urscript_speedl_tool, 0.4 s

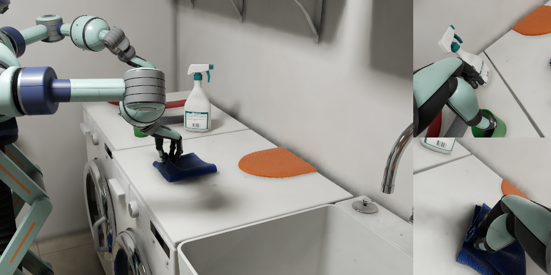R -112 627 1366, 6 100 4, 88 -7 48, 5, tips 14 32 126, 21 53 126, 4 52 127, -13 49 122. L -208 465 1589, 1 100 1, -92 1 -39, 70, tips 15 -4 124, 21 -89 126, 4 -89 125, -12 -90 121. Camera 656, 1 37 93, 100 -2 0

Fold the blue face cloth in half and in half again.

speedl(in_tool([0.000, 0.005, -0.014, 0.00, 0.00, 0.00]), a=5) # right
rq_move(255) # right
set_thumb([0.010, 0.071, -0.037]) # right
set_index([-0.006, -0.039, -0.020]) # right
set_middle([0.002, -0.020, -0.014]) # right
set_ring([0.000, 0.000, 0.000]) # right
speedl(in_tool([0.000, 0.000, 0.000, 0.00, 0.00, 0.00]), a=5) # left
rq_move(70) # left
set_thumb([0.000, 0.000, 0.000]) # left
set_index([0.000, 0.000, 0.000]) # left
set_middle([0.000, 0.000, 0.000]) # left
set_ring([0.000, 0.000, 0.000]) # left
